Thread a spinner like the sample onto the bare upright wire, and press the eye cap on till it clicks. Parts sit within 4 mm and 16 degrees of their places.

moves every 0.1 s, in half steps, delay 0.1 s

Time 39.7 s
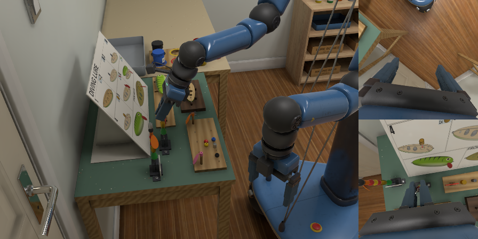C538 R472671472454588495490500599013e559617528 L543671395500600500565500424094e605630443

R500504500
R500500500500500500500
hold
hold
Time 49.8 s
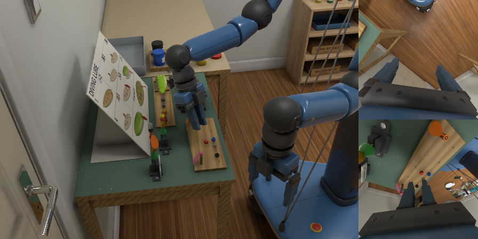C538 R504681470526593474570501572021e553614530 L543671395500600500565500424094e605630443

R525526490482552487500
R517530493487534491500
R508534497493516496500
R503524499498506499500
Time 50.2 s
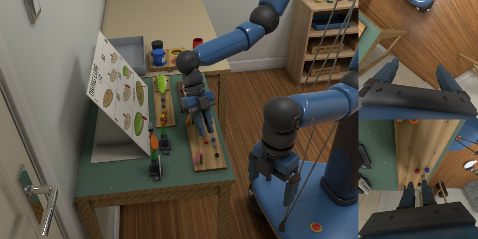C538 R509687468522587456589500546018e561622538 L543671395500600500565500424094e605630443

R500512500500502500500
R500504500
hold
hold
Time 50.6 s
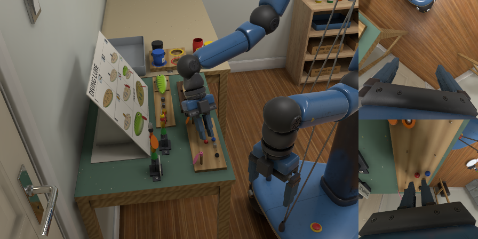C538 R509690468522587455590500544018e561622538 L543671395500600500565500424094e605630443

hold
R502510501500498500500
R501522503
R499526502
R500524500
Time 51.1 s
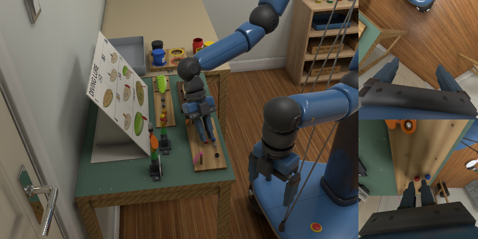C538 R509693468522587456589500545018e560622538 L543671395500600500565500424094e605630443

R500514500
hold
hold
R500498500500500500493
hold
